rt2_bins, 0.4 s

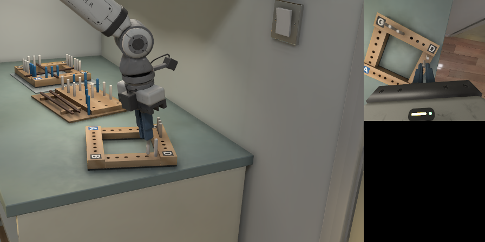R 610 -90 882, 18 3 -98, 18 -98 0, 6. Base. Camera 107 -962 1303, 53 77 -36, 83 -55 5

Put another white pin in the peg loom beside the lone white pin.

0 126 128 120 128 128 128 255 128 128 128
